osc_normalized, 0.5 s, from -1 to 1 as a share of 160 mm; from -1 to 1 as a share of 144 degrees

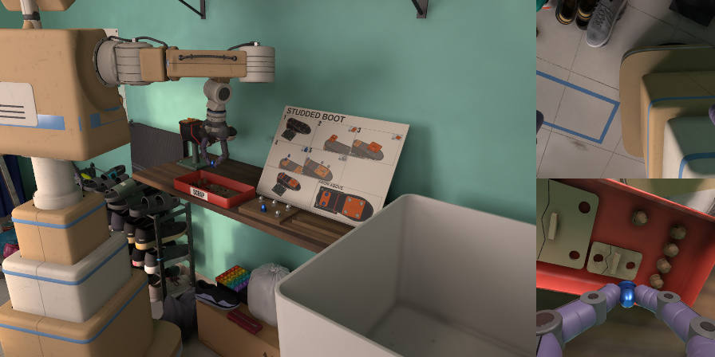R 278 -366 847, 8 14 -99, 18 97 15, 7, tips 0 -11 146, 0 13 146. L 272 218 727, 0 0 -100, 0 -100 0, 126, tips 0 75 146, 0 -74 147. Base. Camera -911 -860 1269, 91 24 -35, 25 -97 0

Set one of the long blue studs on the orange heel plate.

[0.321, 0.626, 0.364, -0.054, 0.026, 0.055, 1.00, 0.000, 0.000, 0.000, 0.000, 0.000, 0.000, -0.001, 0.004, -0.001, 0.000, 0.000, 0.000, -1.00, 0.000, 0.000, 0.000, 0.000, 0.000, 0.000, 0.000, 0.000, 0.000]
